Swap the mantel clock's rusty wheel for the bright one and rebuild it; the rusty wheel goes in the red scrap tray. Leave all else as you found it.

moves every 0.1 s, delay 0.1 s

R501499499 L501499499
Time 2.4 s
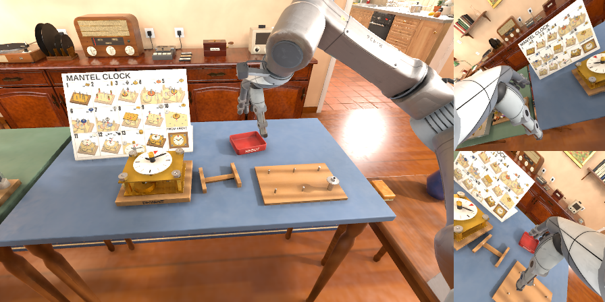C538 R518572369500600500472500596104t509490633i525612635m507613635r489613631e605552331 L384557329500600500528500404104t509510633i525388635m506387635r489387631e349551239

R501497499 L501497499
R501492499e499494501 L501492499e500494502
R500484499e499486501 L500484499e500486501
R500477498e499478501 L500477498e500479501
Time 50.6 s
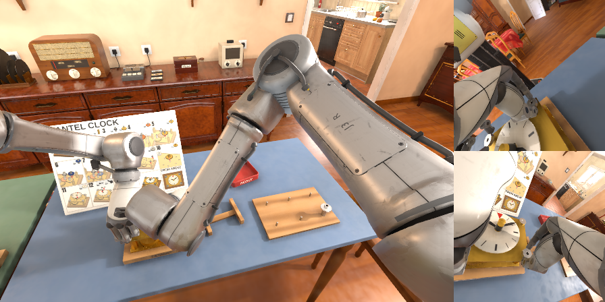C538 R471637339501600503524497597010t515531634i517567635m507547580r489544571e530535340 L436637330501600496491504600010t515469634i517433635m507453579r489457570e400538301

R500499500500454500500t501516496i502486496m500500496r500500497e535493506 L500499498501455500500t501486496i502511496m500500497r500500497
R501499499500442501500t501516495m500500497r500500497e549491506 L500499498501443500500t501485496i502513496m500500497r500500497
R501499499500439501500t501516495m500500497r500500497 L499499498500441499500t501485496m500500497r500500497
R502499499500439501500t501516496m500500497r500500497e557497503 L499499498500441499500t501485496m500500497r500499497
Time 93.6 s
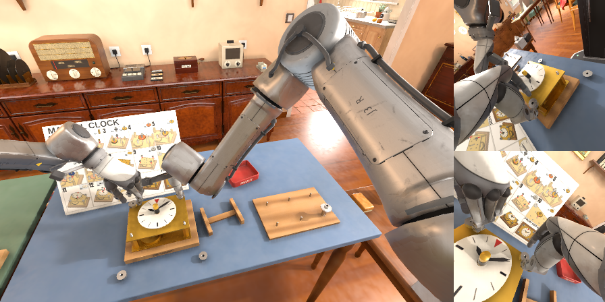C538 R464634366498600502481498598019t515526634i516576636m507547580r489543571e540524339 L430634356503600501404502526019t515474634i516424636m507453579r489457571e385541292

R500504497501560498500 L501505498498559501500
R499506496501556498500 L502505498499556501500
R501504496501536498500 L503503499499536501500e537524518
R501501497500515498500 L503500499498515502500
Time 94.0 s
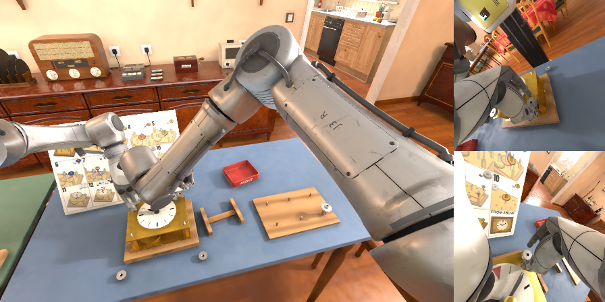C538 R464636366500600503557498582019t515526634i516576636m507547580r489543571e522531336 L430636356503600498452503587019t515474634i516424636m507453580r489457571e404552304

L501499497499503502500
hold
hold
Rt500502500i500497500 Lt500499500i500503500
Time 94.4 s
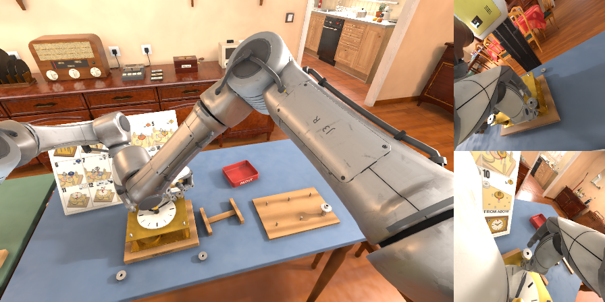C538 R464637366502600502562497579019t515526634i516576636m507547580r489543571e518533335 L430637356501600497456503590019t515474634i516424636m507453580r489457571e407555305

Rt501505500i500494500 Lt501496500i500506500
Rt501505500i500493500
Rt501505500i500493500 Lt500496500i500506500
Rt501504500 Lt500497500i500505500
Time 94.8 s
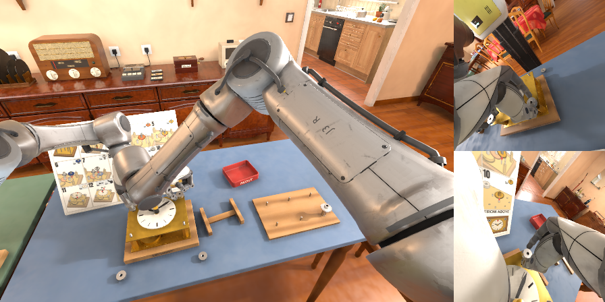C538 R464637366502600502562497579012t515531634i516570636m507547580r489543571e518533335 L430637356501600497456503590013t515471634i516429636m507453580r489457571e407555305

Rt500500499i500497499 L501499499t500497500
Rt500506498i501491497m500500499r500501499 Lt500499500i501504499
R501499500501496500500t501513496i502485495m500500496r500500497 L501499499500496500500t501492498i502510497m500500499r500500498
R501499500501476500500t501517495i503483494r500500497e512492503 L500499498500477500500t501486496i503516494m500500496r500500497
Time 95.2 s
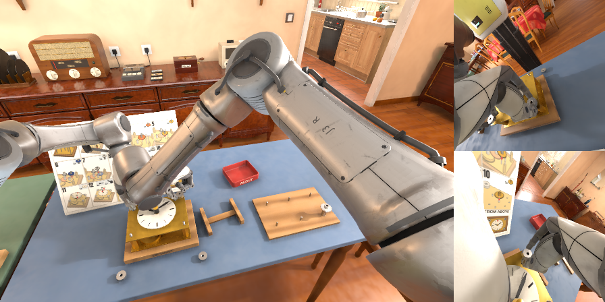C538 R464637366502600502561497579009t516532634i516567635m507547580r489544571e518533335 L430637356501600497456503590011t515469634i517432636m507453580r489457571e407555305

R501499500500455500500t501516495m500500497r500500497 L500500498501455500500t501484495i502518494r500500497
R501499499500443500500t501517495m500500497r500500497e542488511 L500499498501443500500t501484495i502518494m500500497r500500497e449490472
R501499499500441501500t501517495m500500497r500500497 L499499498501440500500t501484495m500500497r500500497
R502499499499440501500t501517495m500500497r500500497 L500499498501440499500t501484495m500500497r500500497
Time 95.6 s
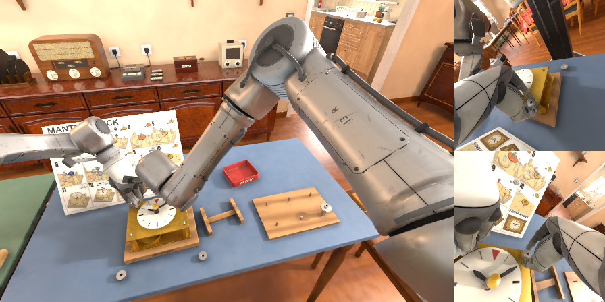C538 R464637366501600504503496600008t515532634i517566635m507547575r489543567e528528338 L430637356501600499412502547009t516468634i517434635m507453576r489457567e394552299

R502499499499440501500t501517495i502486495m500500497r500501497e563514513 L500499498501440499500t501484495m500500497r500500497e456483463
R502499500499440501500t501517495m500500497r500501497 L500499498501440499500t501484495m500500497r500499497
R502499501499440501500t501518495m500500497r500501497 L500499498501440499500t501484495m500500497r500499497
R502499501500441501500t501517495m500500497 L500499498502440499500t501484495m500500497r500499497
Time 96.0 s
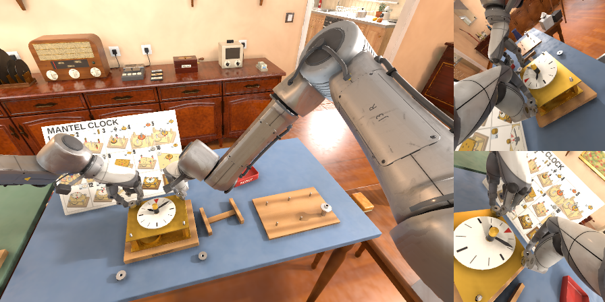C538 R464637365499600502427498568008t515532634i517565635m507547571r489544563e550530342 L430637356501600500406501465009t516468634i517434635m507453572r489456563e375543284

R502499501499441502500t501517495m500501497r500501498 L501499498502440499500t501484495m500500497r500499498
R502499502499441501500t501517495e494515503 L502499498501440499500t501484495m500499498
R502499502499440501500t501517495r500502499 L502498499501440500500t501484495m500499498r500498499e531469520
R502500502499440500500t502518495i502487496 L501498499501441501500t501484495e523493519
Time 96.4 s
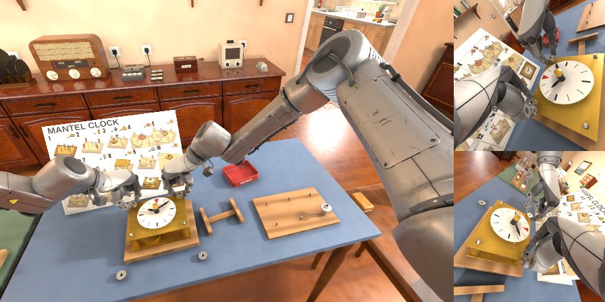C538 R464637365498600501401498490009t515531634i517565635m507548568r489545561e555534343 L430637357502600503465503406009t515469634i517434635m507452568r489455561e377528282

R500499502499441500500t501518495e458538501 L500500497500441502500t502481495i503514495e511519517
R499499502499441500500t501517495i502485495 L500500497500440502500t502482495
R500500502500441499500t501516496e442550493 L501500497499440502500t502482495
R499500501500441499500t501515496i503483495e435555484 L502500498500441502500t502484495i502516494
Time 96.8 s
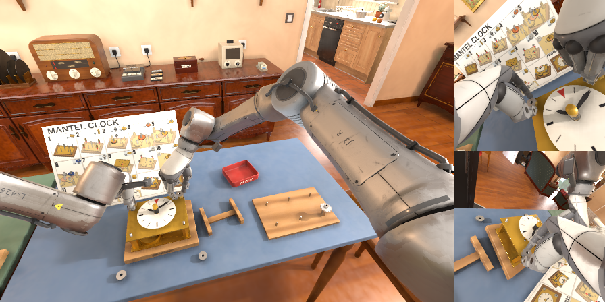C538 R464637366498600498443497418008t516534634i516567635m507548568r489547560e540546344 L430637357500600503548503412009t516468634i518434635m507452568r489453560e384531289

R500500501500445498500t501514496 L502500498500445502500t501484495e541512529
R499499499500465498500t500512496i503481494 L502499497499464502500t501484495
R499499498500486498500t500511496 Lt502484496
R500500498t500511496 Lt502485496
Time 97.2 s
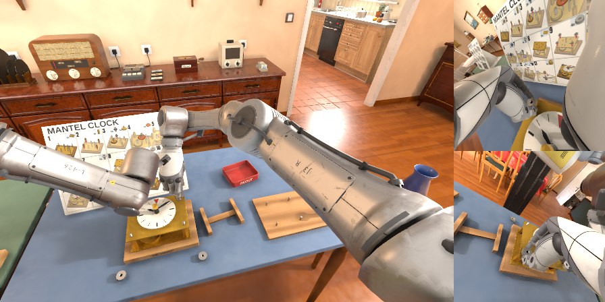C538 R465637366500600497501497400007t516536633i516570636m507548568r489547560e519561338 L430637356498600501590503457009t516467633i518433635m507452568r489453560e398533299

R500500498501500500500t500511496
Rt500511497
R500499499t500512497
Rt500509498i502485496 L501500498500499500500t501489497i501514496
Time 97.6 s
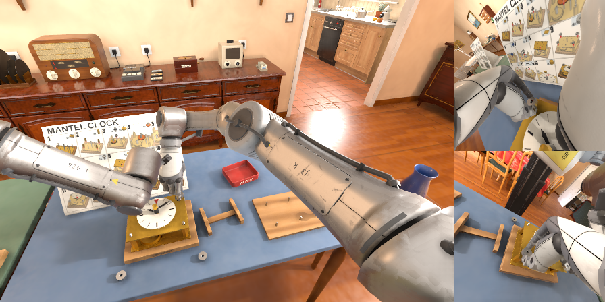C538 R464637366500600497502497400007t516535633i516569636m507548568r489547560e518562337 L430637356497600501590503457008t516467634i518433635m507452568r489453560e399533300

R500499499501499500500t500503499i501495499 L501500498500498500500t500496499i500505499
R500499499501502500500t500499500i500501500 L501499498500501500500t500501500i500499500
R501497499501522500500 L500497499500522500500
R501494498501544500500t500499500 L500494499500544500500t500501500
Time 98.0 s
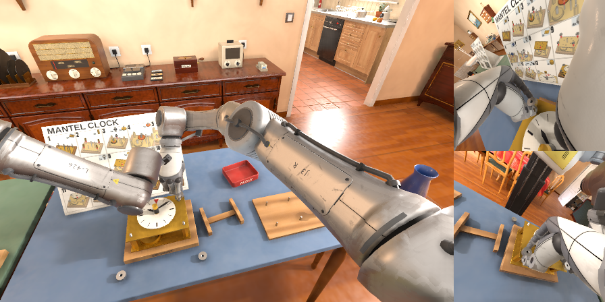C538 R464637366501600497499497400009t516534633i516571636m507548568r489547560e518562337 L430636356497600501589504455010t516468634i517431636m507452568r489453560e399533300

R502492498500557501500t500499500i500500499 L501492498500557500500t500501500i500499500e458492470
R501492498500560502500t500497500i500501500 L501493497500560499500t500502500i500497500e457493466
R501494499500561502500t499493500i500506500m500499503r500499503 L500496497500560499500t499505500i500494500m500501504r500501503e459498465
R500496499500561502500i500504500m500500505r500497506 L499499498500560499500t499504500i499495500m500501506r500501506e464504468
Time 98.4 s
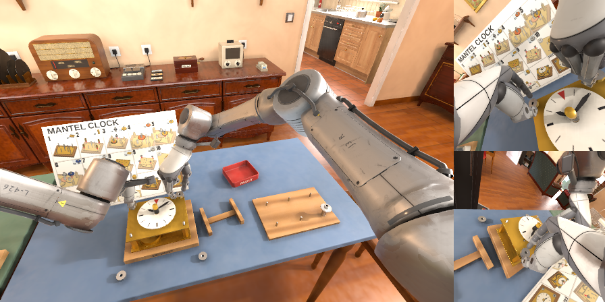C538 R464635366500600499428499430012t516532633i516572636m507548568r489547560e541550344 L430634356497600502531503405013t515470634i517429636m507452568r489453560e385530289

R501498499500560502500m500500506r500497507 L498500498500560499500m499500507r500501506
R500497499501560502500m500500507r500498507 L498499498500561498500t500501500m499500507r500501506
R500498498501560502500m500500503 L499499499499561498500m500500503r500502505
R500498498501560502500t500500501m500500502r500500503 L499499499499560498500m500500502r500502504
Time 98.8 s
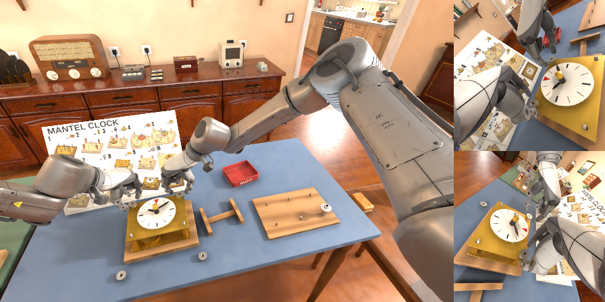C538 R464635366499600500400499509019t515526634i516576636m507548576r489543569e557537343 L430635356500600503448502415018t515473634i517425636m507453576r489455568e374530279

R500498499501560502500m500500502r500500502e453458486 L499498500499560498500m500500502e517515521
R500498501502560501500e454476488 L500498499500560499500e516531524
R501499501502560499500m500500502e467501496 L499500498499559500500m500500502e522538529
R504501499501561498500m500500502e472519501 L499501499498559500500m500500502e530542535
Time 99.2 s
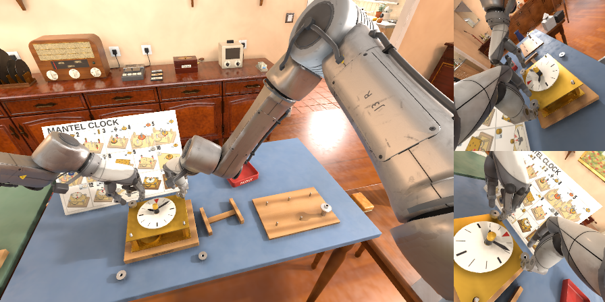C538 R463634366496600502441497581019t515526634i516576636m507547578r489543571e544520339 L430634356502600502401503484019t515474634i517425636m507453578r489457571e379534286

R505503498501561498500 L501501500498560500500
R504504497501560498500m500500502 L502503499498560501500
R501505497501560498500e445517488 L502505499498560501500e558536535
R501506497500556498500e450521488 L501505498498556501500
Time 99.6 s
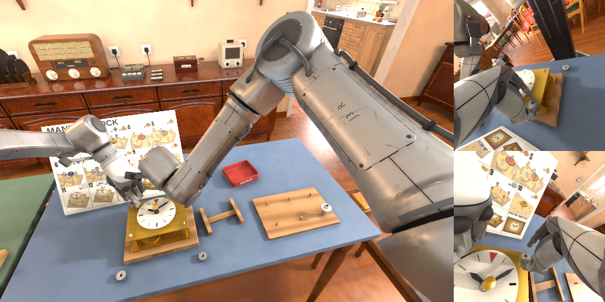C538 R465635366499600503523498597019t515526634i516576636m507547580r489543571e530527338 L430635356503600499423503564019t515474634i517425636m507453580r489457571e393548298

R500504496500536498500 L502503498498536501500
R500501497501515498500 L502500499499514502500
R501499498
hold
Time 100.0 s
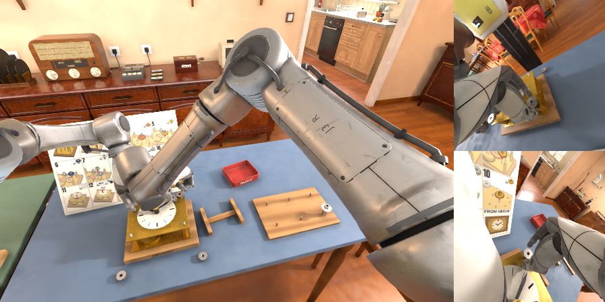C538 R465637366502600503562497579019t515526635i516576636m507547580r489543571e518532335 L430637356502600497456504590019t515474634i517425636m507453580r489457571e407554305

hold
hold
L501500498
L501500498
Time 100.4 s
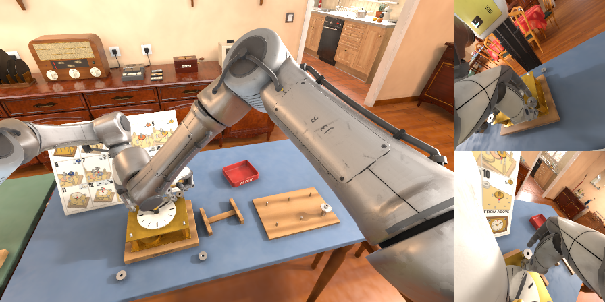C538 R465637366502600503562496579019t515526635i516576636m507547580r489543571e517532335 L430637356501600497456503590019t515474634i517425636m507453580r489457571e408554306

hold
hold
Rt501505500i500495500 L500499498500501500500t501497501i500504500
Rt501506500i500494500 Lt501496501i500506500
Rt501506500i500494500 Lt501495500i500506500
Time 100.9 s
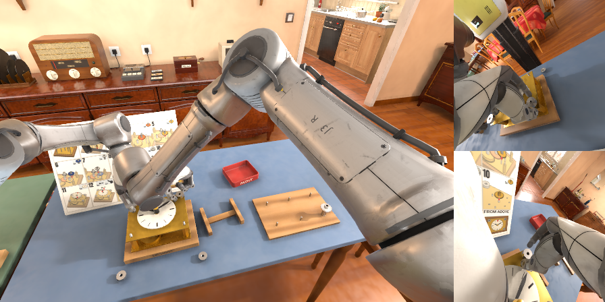C538 R465637366502600503562496579016t515529635i516574636m507547580r489543571e517532335 L430637356501600497457504590017t515472634i517427636m507453580r489457571e408554306

Rt500501500i500494500 Lt501494500i500506500
Rt500505499i500495499m500500499 Lt500497499i500503499
Rt501510497i501491497m500500497r500500497 Lt501491497i501509497m500500498r500500499
Rt501515495i502487495m500500496 Lt501485495i502515495m500500496r500500497
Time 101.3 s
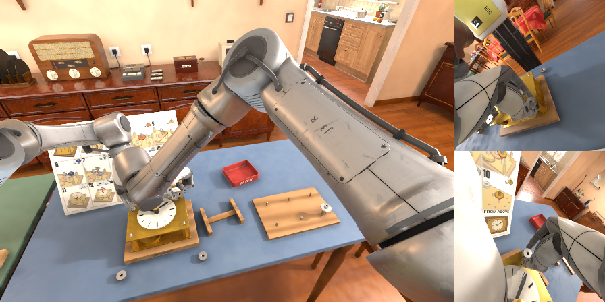C538 R464637366502600503562496579010t515531635i516568636m507547580r489543571e517532335 L430637356501600497457504590010t515469634i517431636m507453580r489457571e408555306

R501498500500496500500t501515496r500500497 L501498499500496500500t501483495i502517495
R501498500500476500500t501517496i502487496m500500497r500500497 L501498498501476500500t501484496m500500497r500500497
R501498500500455500500t501517495i502487496m500500497r500500497 L501499498501455500500t501484496m500500497r500500497
R502498500500444500500t502519494i503485495m500500497r500500497e543489512 L501498498501443500500t501484495m500500497r500500497
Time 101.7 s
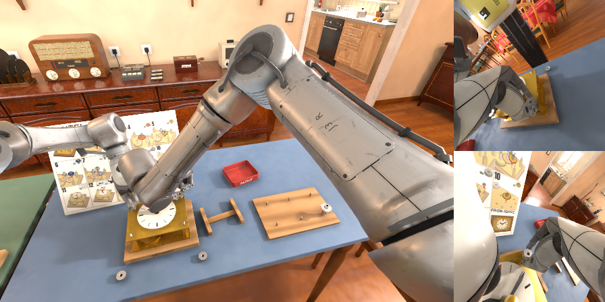C538 R464637366502600503543496590009t515532634i517566635m507548576r489543567e519531335 L430637356501600498438503579008t516467634i516433635m507453576r489457567e404554304

R502499499499441501500t502519494m500500497r500501497e557501516 L500498499500440499500t501483495m500500497r500500497
R502499500499440501500t502519494i502486495m500500497r500501497 L500499499501440499500t501483495m500500497r500499497
R502498500500440501500t502519494m500500497r500501497 L500499499501440499500t501484495m500500497r500499497
R502498500500440502500t502519495m500500497r500501497 L500498499501440499500t501484495i503516494m500500497r500499497
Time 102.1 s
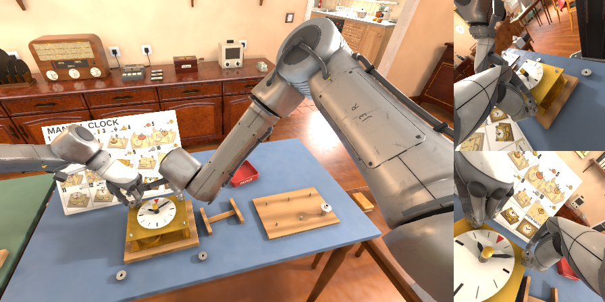C538 R464637366500600503462497592009t515532634i517566635m507548572r489544563e540529341 L430637356502600499400502506008t516467634i516433635m507453572r489456563e383548292

R502499501499440502500t502518495m500500497 L500498499502440499500t501484495m500500497r500499498
R503498501499440501500t502519495m500501497r500501499 L501498499502441499500t501484495m500499498
R502498502499440501500t502519494i502487496r500502499 L501498499502440499500t501484495m500499498r500498499
R502498502499441501500t502519495e495516503 L501498499501441499500t501484495
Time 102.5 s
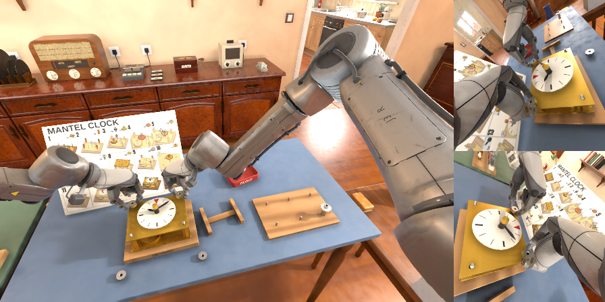C538 R464637366498600502405498531009t516532634i517566635m507548568r489546561e556532343 L430637356502600502430503429008t516467634i517433635m507452569r489455561e373537280

R502498502499441501500t502518495 L502497500501441500500t501484495e527472518
R502499502499440500500t502519494 L501498500501440501500t501484495i502515495e519496517
R500498502499440501500t502517495i503485495e457536501 L499500498500440502500t501483495i502513496e510523517
R499499502499441500500t502516495i503484495e450545498 L499501497500440502500t501482495e516528523
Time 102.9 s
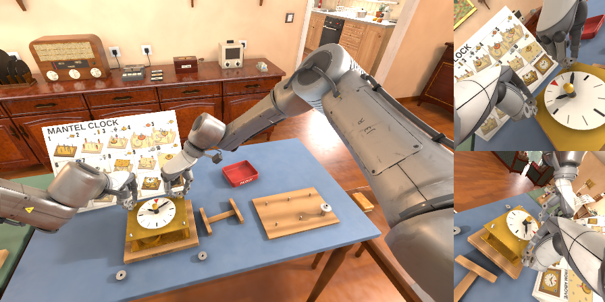C538 R464637366497600499414497449008t516534634i516568635m507549567r489547560e549539344 L430636357502600504507503400009t516468634i517434635m507452568r489453560e380527285

R499499501500441499500t501516495 L500501497499441502500t501482495
R500499501500441499500t501516495i502483494e433550483 L502500498499441503500t501483495i502514495e543511535
R500498500500445499500t501515495i502483494 L502499498499445503500t501484495i502515495
R500497499500464498500t501513496 L502497498499464503500t501484495
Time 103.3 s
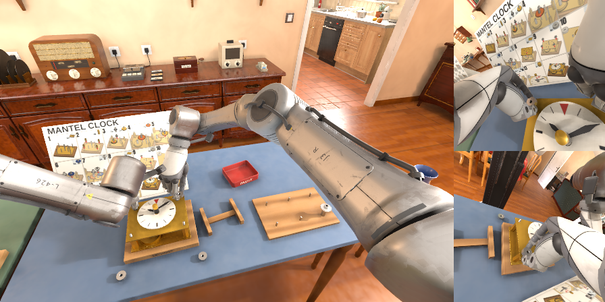C538 R464637366498600497480496402007t516536634i517569636m507549567r489547560e529555341 L430637356499600502579502439009t516467634i517433635m507452568r489453560e389535294

R500495498t500512496e479520489 L501495498499485502500t501484495
R501490498t500512496e494507497 L501490499500497501500t501484495
R502485499t500512496i502480494 L501486499t501484495
R501486499500500500500t501513496i502482494 L501487499t501484495
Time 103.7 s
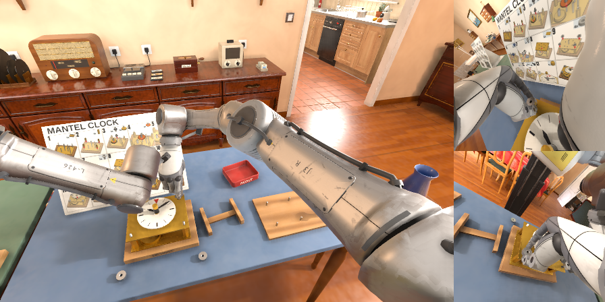C538 R464634366500600497502497400008t516535634i517569635m507549567r489547560e519562337 L430634356497600501591503458008t516467634i517433635m507452568r489453560e396536298

R501492497t501515495 L501492499t501484495e504494501
Rt501516495 L501496500t501484495e504498502
R502498498t501517495 Lt501484495
Rt501517495 Lt501484495
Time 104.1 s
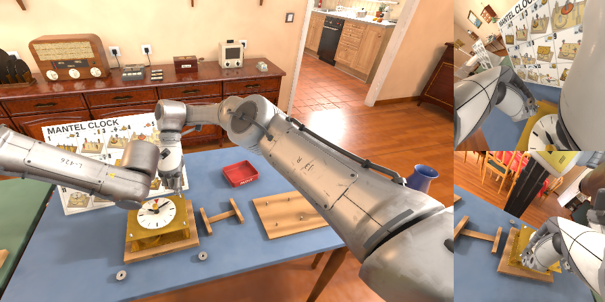C538 R464632366500600496502496400008t516533634i517567635m507549567r489547560e519559338 L430632356497600501591503458008t516467634i517433635m507452568r489453560e396533298

Rt501517495 Lt501484495
Rt501517495 Lt501484495
Rt501517495 Lt501484495
Rt501517495 Lt501484495
Rt501517495 Lt501484495
R502498497t501517495 Lt501484495
R503498496t501517495 Lt501484495
Rt501517495 Lt501484495
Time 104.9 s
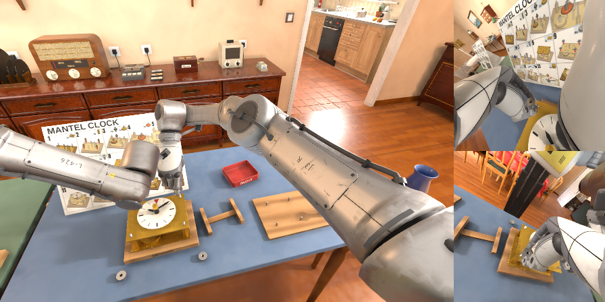C538 R464632366500600496502496400008t516533634i517567635m507549567r489547560e519559338 L430632356497600501591503458008t516467634i517433635m507452568r489453560e396533298

Rt501517495 Lt501484495
Rt501517495 Lt501484495
Rt501517495 Lt502484495
R505497503500507500500t501517495 L495496501500508500500t502484495
R512492513500518500500t501517495 L486492505500521500500t502484495
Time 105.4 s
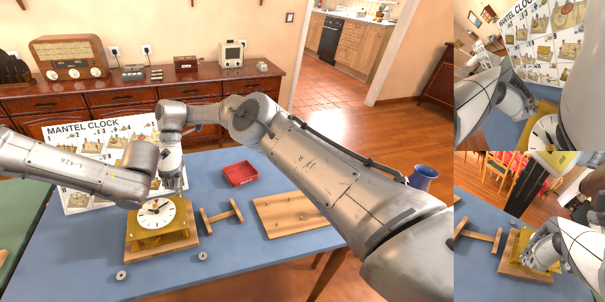C538 R465632366500600496501496400008t516533634i517567635m507549567r489547560e520558338 L430632356497600501590503457008t516467634i517433635m507452568r489453560e396533298

R520492523500532500500t501517495 L477491509500535500500t502484495e465493474
R524497529501543500500t501517495 L472495510500547500500t502484495e457495465
R524509529500550501500t501517495 L470501511501553500500t502484495e454501460
R519522524500551501500t501517495 L471509510501555499500t502484495e457510461
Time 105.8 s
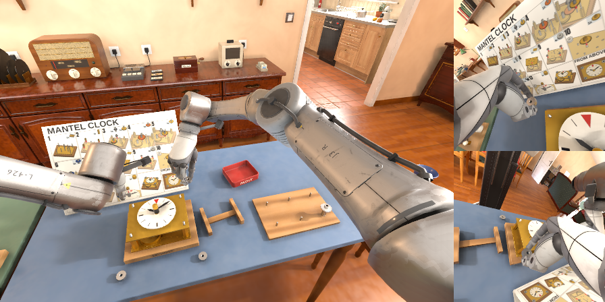C538 R472630376500600497454498411008t516533634i517567635m507549567r489547560e534556342 L420630360497600502555503417008t516467634i517433635m507452568r489453560e384530288

R513534516500552501500t501517495 L476518508500556499500t502484495e466518469
R507540507501552501500t501517495 L483525504500556499500t502484495e478523482
R504540501501548501500t501517495 L490530502501556498500t502484495e491523496
R502536498501540502500t501517495 L495532500501556498500t502484495
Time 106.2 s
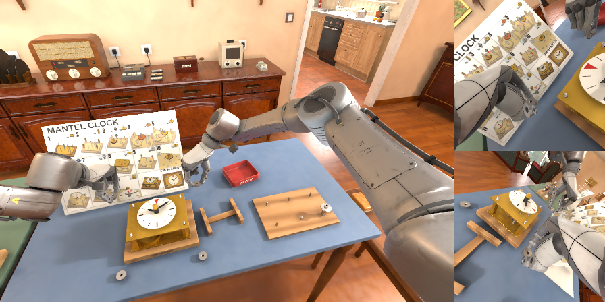C538 R476645382499600498406498466008t516533634i517567635m507549567r489547560e556557345 L412638364499600502480502402008t516467634i517433635m507452568r489453560e371535277

R502531498501528502500t501517495 L497533498500553499500t502484495
R501524498501513501500t501517495 L499532499500549499500t502484495
R501515498t501517495 L500529499500537498500t502484495e517540522
R500506499t501517495e497509499 L500524498500519499500t502484495e510535512
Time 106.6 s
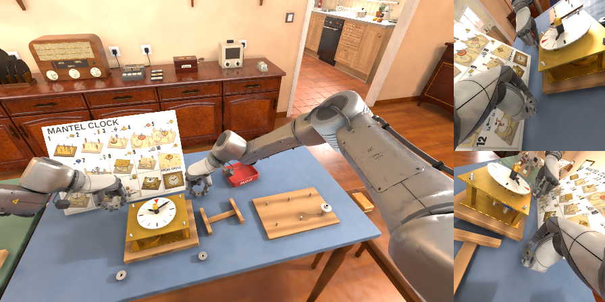C538 R476657382497600499400497498008t516533634i517567635m507549567r489547560e563561344 L411652364501600502419503441008t516467634i517433635m507452568r489453560e374545283

R501501498501500501500t501517495e496504501 L500516498t502484495
Rt501517495e496503501 Lt502484495
R501499498t501517495 Lt502484495
Rt501517495 Lt502484496
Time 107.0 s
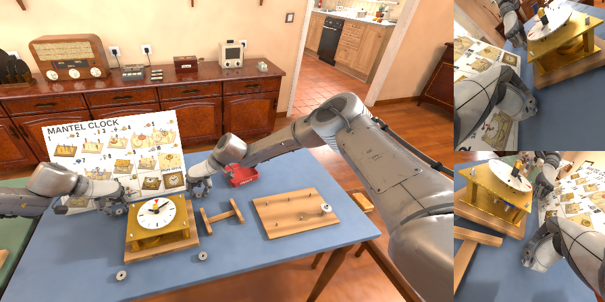C538 R477658382496600500400496498008t516533634i517567635m507549567r489547560e564561344 L411658364502600502414503449008t516467634i517433635m507452568r489453560e376554286

Rt501517495 Lt502484496
Rt501517495 Lt502484495
R500499499t500517495 Lt502484495
R499499500t500517495
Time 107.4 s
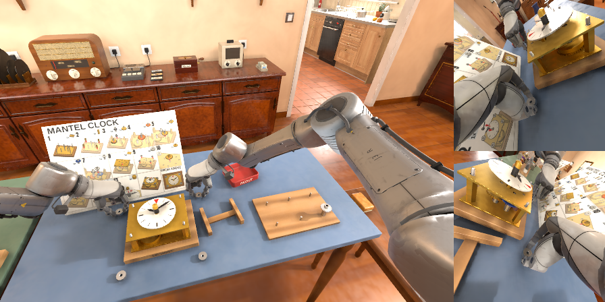C538 R477658382496600500400496498008t516533634i517567635m507549567r489547560e564561344 L411657364502600502414503448008t516467634i517433635m507452568r489453560e376554285

Rt500517495
Rt500517495
Rt500517495
Rt500517495
Rt500513496i502488496 Lt501488496i501512496
Rt500504499i501496499 Lt500496499i500504499
Rt500499500i500501500 L500499499500501500500t500501500i500499500
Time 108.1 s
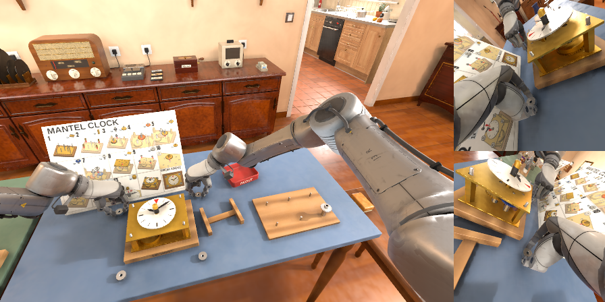C538 R476658382496600500400496498008t516533634i517567635m507549567r489547560e563562344 L411657364502600502414503448008t516467634i517433635m507452568r489453560e376554285

hold
Rt500499500 L501499499500500500500t500501500i501500500
Rt500499500i500500499 Lt500501500i501500500
Rt500497500i500502500 Lt499503500i500498500
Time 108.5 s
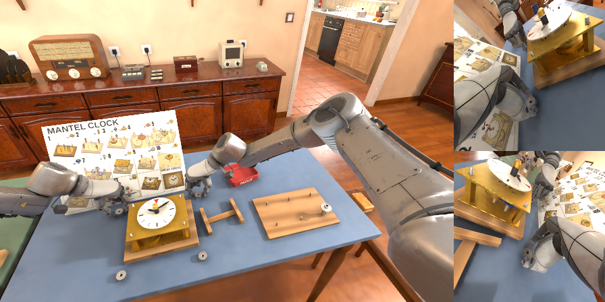C538 R476657382496600500400496498011t515532634i517569635m507549567r489547560e563562344 L411657364502600502414503449011t515468634i517431636m507452568r489453560e376554286

R501497499t499492500i500507500m500499503r500498503 L501497498t499507500i500493500m500501504r500501503
R501494499t498488500i500511501m500498507r500497507 L501494498t499508500i499493500m500501506r500501506
R500488499i500510500m499498508r500497508 L500488499t499505500m500500506r500501506
R504483499500501500500t499495500m499499508r500498507 L500482498t500501500m499500507r500501506
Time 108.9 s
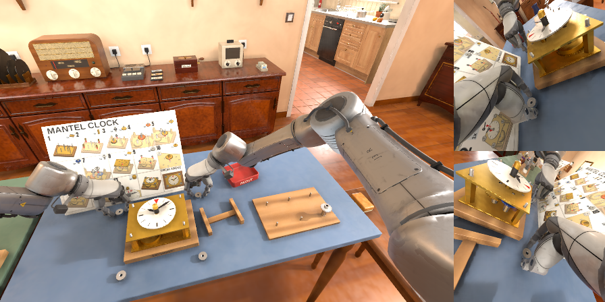C538 R476657382496600500400496498021t514524634i517576635m507547570r489545563e563561344 L411657364503600502414503449020t514474634i517425636m507453571r489454563e376553285

R521481495500504500500m499500506r500500504 L501471492m499500506r500502505
R540483491500508500500m500501504r500500503 L502462483m500501505
R556485488500511500500 L502457472m500500502r500501502
R564487487500513500500 L502457462m500500502r500500501
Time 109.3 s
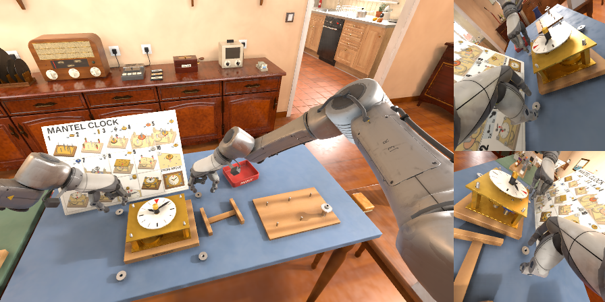C538 R484650381496600500400496504029t513519634i516582635m506547579r489544570e573553343 L411646361502600502414503449022t514476634i517423636m507453579r489456570e374543281

R567489486499514500500 L502460459e482469467
R566490487499514500500 L502462459e482476465
R565491487499514499500 L501467464e484483467
R566491487499514499500 L501472470e488488473
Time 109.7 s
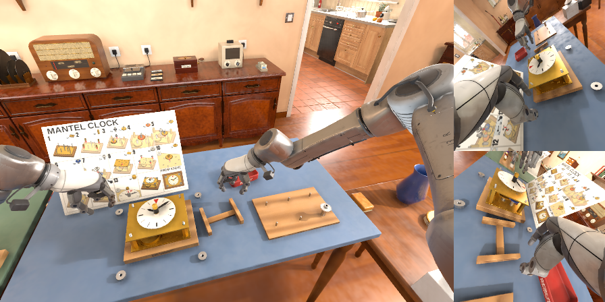C538 R510645376496600501403496523029t513519634i517582635m507547580r489543571e597545335 L411629346502600503414503449021t514476634i517423636m507453580r489456571e365529267

R566491487499514500500 L500484482e494495486
R566491487500514500500 L500494493
R566491487500514500500
R565490487499514499500
